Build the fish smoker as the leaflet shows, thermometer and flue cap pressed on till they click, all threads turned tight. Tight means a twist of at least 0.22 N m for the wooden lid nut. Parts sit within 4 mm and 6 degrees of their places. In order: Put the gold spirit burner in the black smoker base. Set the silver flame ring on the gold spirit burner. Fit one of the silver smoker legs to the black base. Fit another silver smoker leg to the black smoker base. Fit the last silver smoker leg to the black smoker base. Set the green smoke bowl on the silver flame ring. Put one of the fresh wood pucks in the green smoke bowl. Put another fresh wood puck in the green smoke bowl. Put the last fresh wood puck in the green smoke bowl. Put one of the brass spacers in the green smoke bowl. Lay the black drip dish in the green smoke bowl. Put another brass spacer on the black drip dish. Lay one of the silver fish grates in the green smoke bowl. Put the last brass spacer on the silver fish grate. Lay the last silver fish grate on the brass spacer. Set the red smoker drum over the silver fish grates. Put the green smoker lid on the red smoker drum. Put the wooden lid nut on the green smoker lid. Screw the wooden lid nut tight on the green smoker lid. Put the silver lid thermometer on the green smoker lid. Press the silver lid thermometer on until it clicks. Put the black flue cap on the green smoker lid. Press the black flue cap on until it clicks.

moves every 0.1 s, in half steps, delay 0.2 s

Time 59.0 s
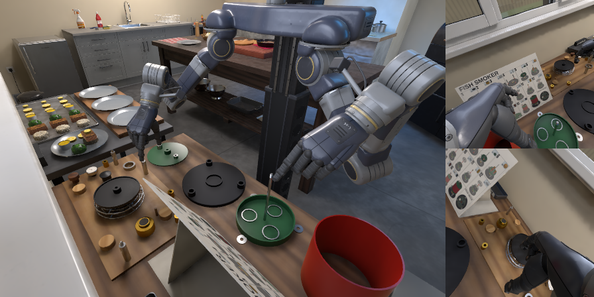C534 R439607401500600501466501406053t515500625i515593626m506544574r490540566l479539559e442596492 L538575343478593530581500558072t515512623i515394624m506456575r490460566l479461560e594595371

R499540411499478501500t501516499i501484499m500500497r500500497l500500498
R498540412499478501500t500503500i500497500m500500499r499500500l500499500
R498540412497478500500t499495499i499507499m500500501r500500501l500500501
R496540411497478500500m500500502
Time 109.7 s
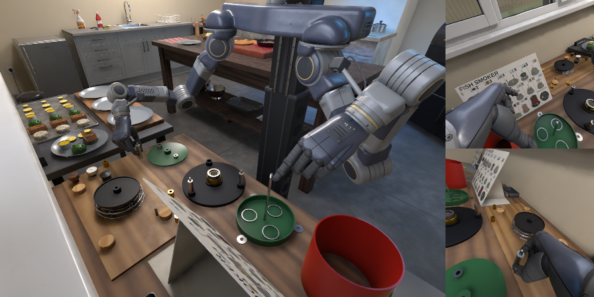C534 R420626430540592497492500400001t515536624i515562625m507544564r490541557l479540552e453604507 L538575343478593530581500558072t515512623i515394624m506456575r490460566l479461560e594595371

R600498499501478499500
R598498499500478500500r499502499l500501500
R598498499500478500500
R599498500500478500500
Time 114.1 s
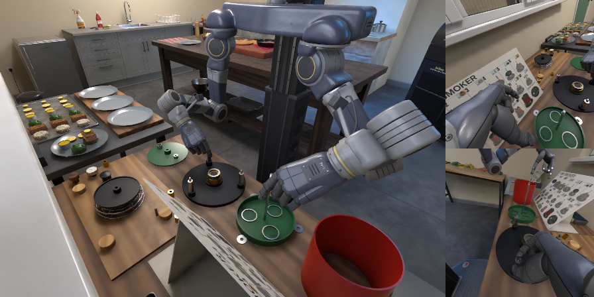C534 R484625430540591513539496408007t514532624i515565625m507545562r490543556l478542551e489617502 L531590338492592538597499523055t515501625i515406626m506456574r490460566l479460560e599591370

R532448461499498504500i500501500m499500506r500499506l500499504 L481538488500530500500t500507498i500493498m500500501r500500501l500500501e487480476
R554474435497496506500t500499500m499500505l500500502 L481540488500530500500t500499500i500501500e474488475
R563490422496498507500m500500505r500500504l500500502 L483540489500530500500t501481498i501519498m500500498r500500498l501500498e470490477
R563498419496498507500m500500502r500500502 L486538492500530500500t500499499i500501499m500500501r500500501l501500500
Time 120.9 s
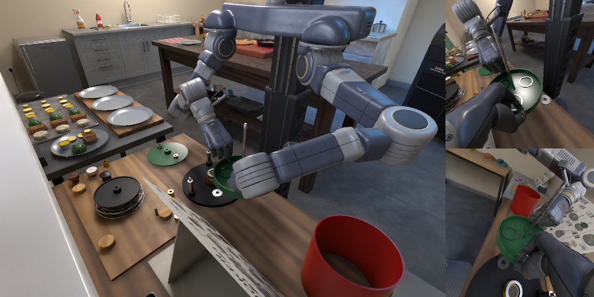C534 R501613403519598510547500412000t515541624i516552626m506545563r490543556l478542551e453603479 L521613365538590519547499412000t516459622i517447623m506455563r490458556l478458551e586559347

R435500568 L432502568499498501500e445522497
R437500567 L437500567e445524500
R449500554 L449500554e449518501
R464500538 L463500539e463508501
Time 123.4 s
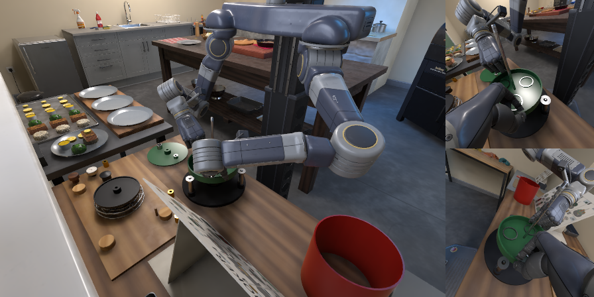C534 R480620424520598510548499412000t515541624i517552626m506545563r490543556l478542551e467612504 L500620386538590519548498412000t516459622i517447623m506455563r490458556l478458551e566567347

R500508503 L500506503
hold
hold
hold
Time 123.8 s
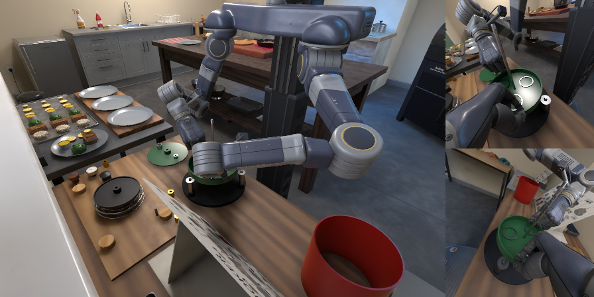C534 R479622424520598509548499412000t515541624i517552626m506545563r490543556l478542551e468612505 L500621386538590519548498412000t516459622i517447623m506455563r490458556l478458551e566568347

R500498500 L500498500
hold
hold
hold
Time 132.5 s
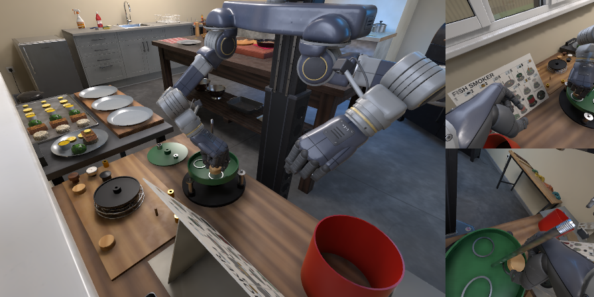C534 R493616394499600500596501470020t515522624i516570625m507545563r490543556l478542551e446591467 L538575343481593533586500551009t515470624i515436626m506456574r490460566l479461560e633546382

R501510501
R500510503
R500510503
R499508501499500499500
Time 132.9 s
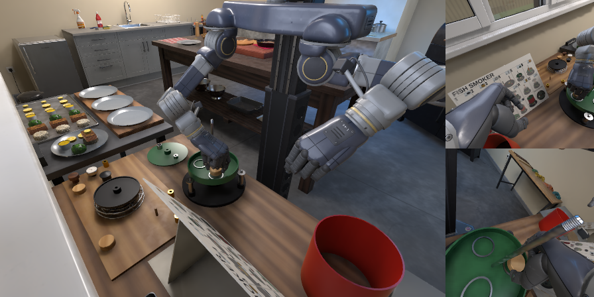C534 R493618394500600500595501470020t515522624i516570625m507545563r490543556l478542551e447592467 L538575343481593533586500551009t515470624i515436626m506456574r490460566l479461560e633546382

R500508503
R500508503
R501508501
R501506501
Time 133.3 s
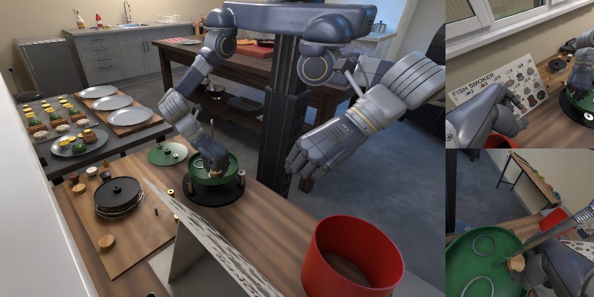C534 R493620394500600500595500470020t515522624i516570625m507545563r490543556l478542551e447593468 L538575343481593533586500551009t515470624i515436626m506456574r490460566l479461560e633546382

R500504503
hold
hold
Rt501509498i501492498
Rt500501500i500499500
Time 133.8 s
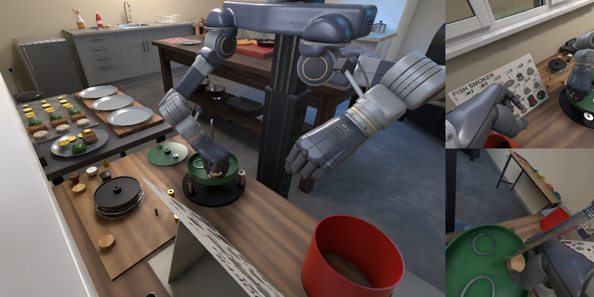C534 R493621393500600499595500470021t515522624i515571625m507545563r490543556l478542551e448593468 L538575343481593533586500551009t515470624i515436626m506456574r490460566l479461560e633546382

Rt500499500i500501500
Rt500497500i500502500
Rt500497500i500503500
hold
Rt500498500
hold
Rt500495500i500504500m500499503r500499502l500499501
R499498504i500505500m500500506r500500504l501498505
R497488503t501495500i500506500m500500506r500499504l500499504
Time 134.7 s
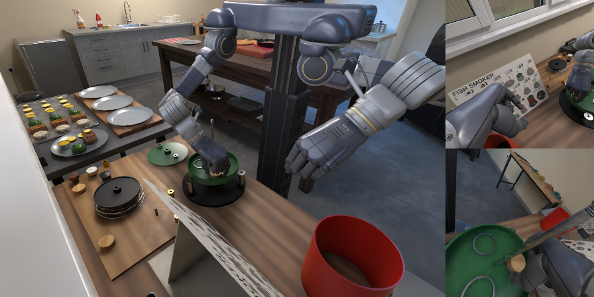C534 R493622393500600500595500470027t515518624i515575625m507545563r490543556l478542551e448594468 L538575343481593533586500551009t515470624i515436626m506456574r490460566l479461560e633546382

R496468502m500500506l501498503
R483456503500506500500t500498500m500499505r500497504l501498503
R453458503500520500500r500498504
R431468503500530500500m500500502r500499504l500500503
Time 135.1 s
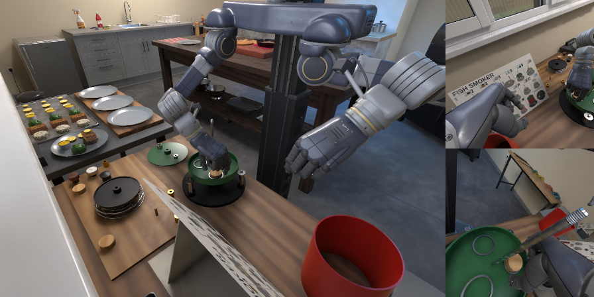C534 R492617393500600500595500470035t515512624i515581625m507544571r490542561l478540556e447592468 L538575343481593533586500551009t515470624i515436626m506456574r490460566l479461560e633546382

R419476503500534500500e477492533
R415480502500536500500r500500502
R415480502500538500500
R417482501501538501500
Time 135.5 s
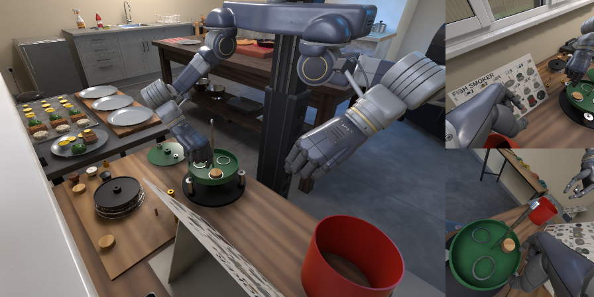C534 R477611394500600500586500449035t515512624i515581625m507544574r490540565l478539559e443591473 L538575343481593533586500551009t515470624i515436626m506456574r490460566l479461560e633546382

R418482502501536501500
R417480503500536500500
R417480503500536500500
R417484501499536501500
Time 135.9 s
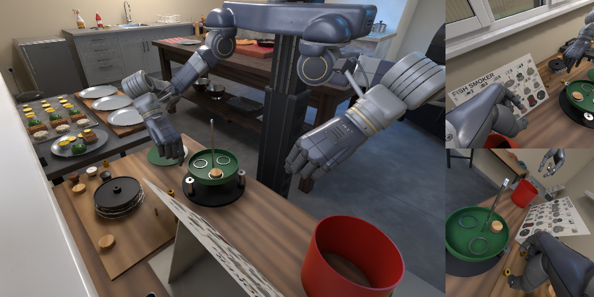C534 R458607394500600501568500426035t515512624i515581625m507544574r490540566l478539559e440590479 L538575343481593533586500551009t515470624i515436626m506456574r490460566l479461560e633546382

R418490502499536501500
R419496503501536501500e488488516
R421502502500536500500e488490516
R421510502499536501500
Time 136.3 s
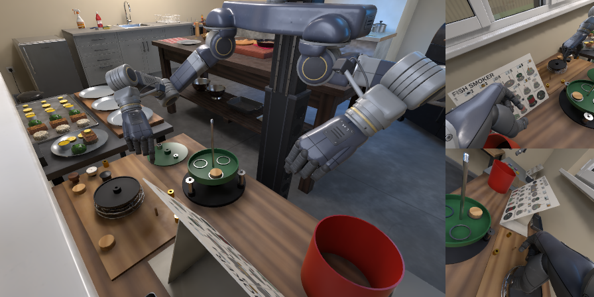C534 R439604394500600500544500410035t515512624i515581625m507544574r490540566l478539559e437588483 L538575343481593533586500551009t515470624i515436626m506456574r490460566l479461560e633546382

R421518502499536501500
R422524503500536500500
R424532502501538501500
R424536502500538503500
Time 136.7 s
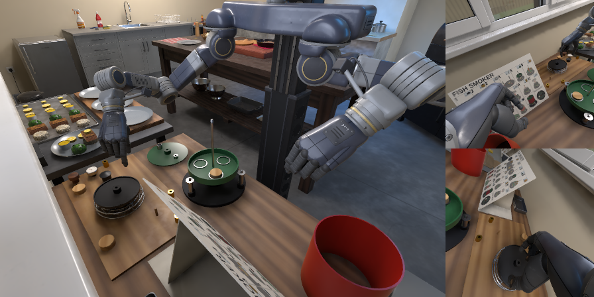C534 R421607394501600500518500402035t515512624i515581625m507544574r490540566l478539559e436587486 L538575343481593533586500551009t515470624i515436626m506456574r490460566l479461560e633546382

R425538503499536501500
R425538503499536501500
R426536502499536501500
R425536500501536501500
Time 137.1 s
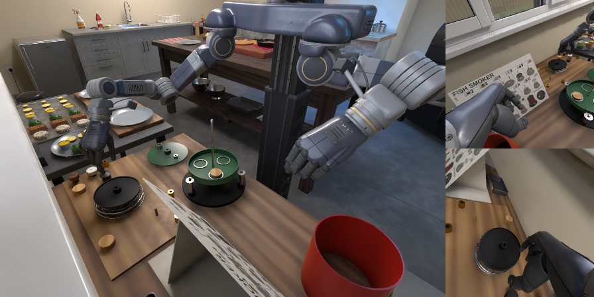C534 R404615394500600500489500401035t515512624i515581625m507544574r490540566l478539559e436588486 L538575343481593533586500551009t515470624i515436626m506456574r490460566l479461560e633546382

R424536502501536501500
R424536502499536501500e494484483 L501500501
R424536502499536501500
R432532502500534503500
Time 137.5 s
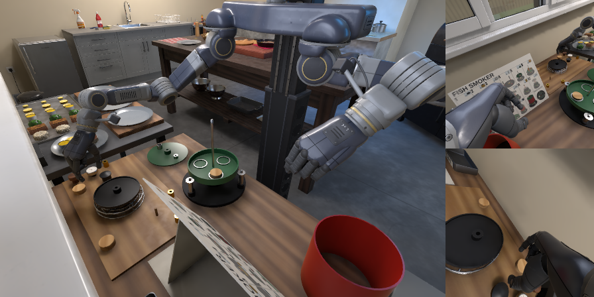C534 R387624394501600501462501408035t515512624i515581625m507544574r490540566l478539559e436587483 L538575343481593533586500551009t515470624i515436626m506456574r490460566l479461560e633546382

R448526503500526503500
R466514501499518501500
R486506500
R497500500
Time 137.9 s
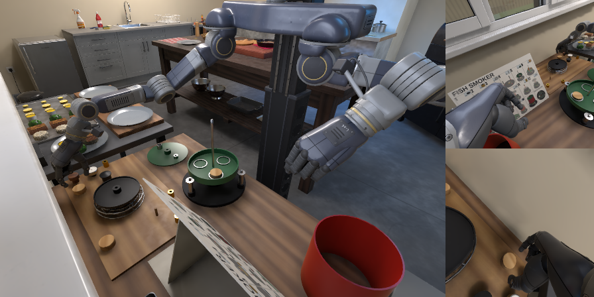C534 R373631395501600501442501419035t515512624i515581625m507544574r490540566l478539559e435583478 L538576343481593533586500551009t515470624i515436626m506456574r490460566l479461560e633546382

hold
hold
hold
R510512496
R520526488t500501500
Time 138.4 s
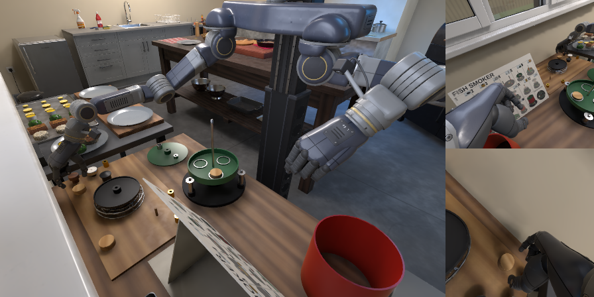C534 R372631395500600500440500420035t515512624i515581625m507544574r490540566l478539559e435582477 L538576343481593533586500551009t515470624i515436626m506456574r490460566l479461560e633546382

R517530491499502501500t500505500i500495500r500500499
R508526500t500503500i500497500r500501500
R503516503t500505500i500495500
R500508503t500504500i500495500
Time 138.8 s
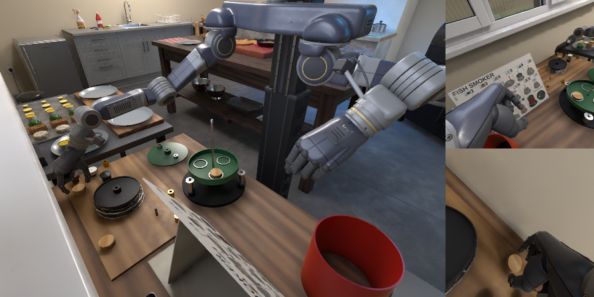C534 R374637392500600500439500420032t515514624i515579625m507544574r490540566l478539559e436584476 L538576343481593533586500551009t515470624i515436626m506456574r490460566l479461560e633546382

Rt500504500
Rt500504500i500495500
Rt500504500i500495500r500499500
Rt500504500i500495500
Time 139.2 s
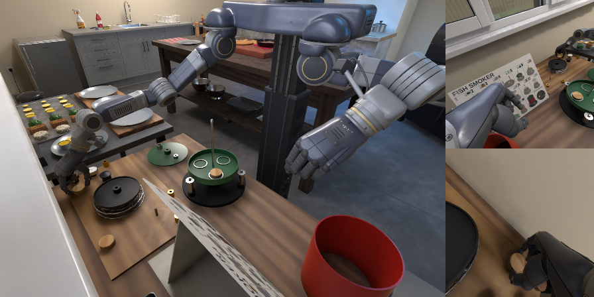C534 R374639393500600500439500420024t515519624i515573625m507544574r490541566l478539559e437585476 L538576343481593533586500551009t515470624i515436626m506456574r490460566l479461560e633546382

Rt500501500i500498500
Rt500507499i500493499m500500499r500500499l501500499
Rt501512498i502488497m500500497r500500497l501500497
Rt501514497i502486496
R501496501t501516497i502485496m500500497r500500497l501500497
R501480501500498500500m500500497r500500497
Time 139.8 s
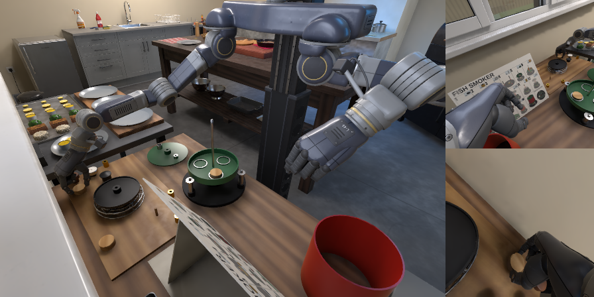C534 R374639393500600500439500420020t515521624i515570626m507544573r490540565l479539558e437585476 L538576343481593533586500551009t515470624i515436626m506456574r490460566l479461560e633546382

R506460506m500500497r500500497l500500498
R522442521m500500497r500500497l500500498
R542434534e497516550
R558434547m500500497r500501497l500501498e503522558
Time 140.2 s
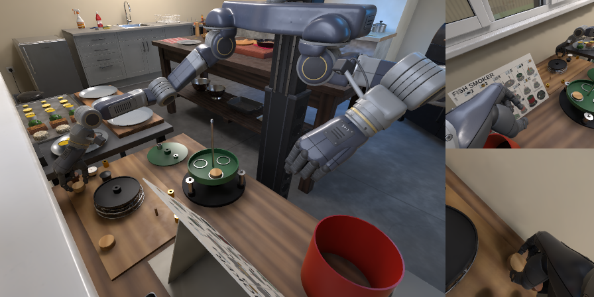C534 R375634393499600500440500420020t515521624i516569625m507544569r490540561l479539555e436584477 L538576343481593533586500551009t515470624i515436626m506456574r490460566l479461560e633546382

R569436549
R580446543m500500497
R589458535m500501498r499501499l500501499
R597470526
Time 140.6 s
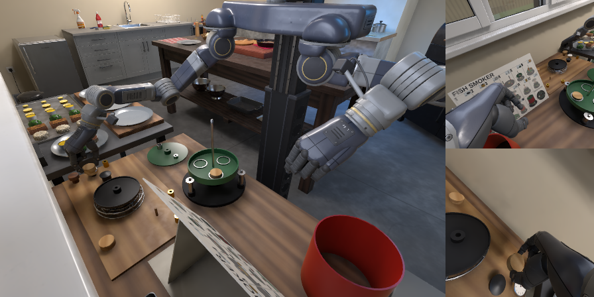C534 R386620401499600499440499420020t515521625i515569625m507544565r490540558l479540552e438590489 L538575343481593533586500551009t515470624i515436626m506456574r490460566l479461560e633546382

R602478517e523524514
R605486509r500501499l500501499e523520508
R606490507
R606490507
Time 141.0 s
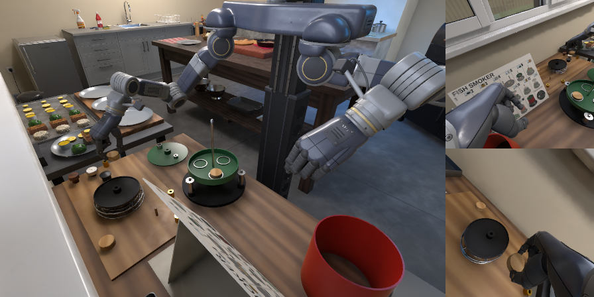C534 R407613407499600499440499420020t515521625i515569625m507545563r490541557l478541552e444597495 L538576343481593533586500551009t515470624i515436626m506456574r490460566l479461560e633546382

R606490504
R606492504
R605492506e517512483
R605490506e511508477
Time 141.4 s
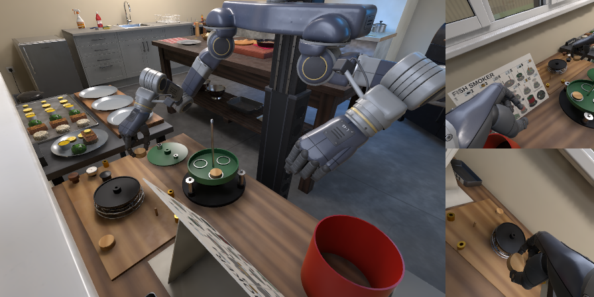C534 R431610408499600499440499420020t515521625i515569625m507545563r490542556l478542551e450602495 L538576343481593533586500551009t515470624i515436626m506456574r490460566l479461560e633546382

R603490507501500499500e512506470
R605492506e512504464
R605496506
R599508506
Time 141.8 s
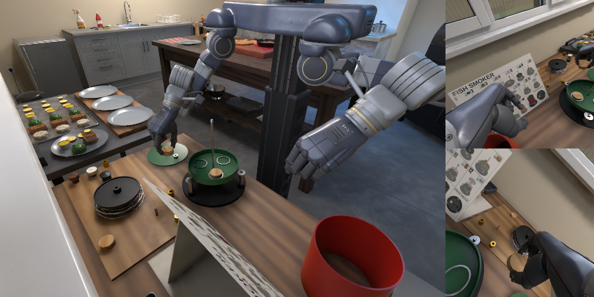C534 R454608408499600500440499420020t515521625i515569625m507545563r490542556l478542551e454605490 L538576343481593533586500551009t515470624i515436626m506456574r490460566l479461560e633546382

R591522506
R555536506
R518542504
R500528503e509508522
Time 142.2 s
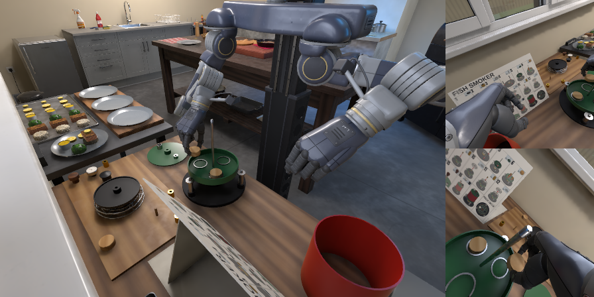C534 R476610409500600500440500420020t515521625i515569625m507545563r490542556l478542551e459607483 L538576343481593533586500551009t515470624i515436626m506456574r490460566l479461560e633546382

R497510503
L500498503
hold
hold
